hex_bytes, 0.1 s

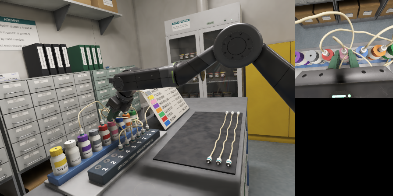R -187 210 752, -57 74 35, 53 0 85, 24. Base. Camera 356, -2 19 98, 99 13 0

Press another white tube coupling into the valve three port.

7F08057A28077EE819C92800800800
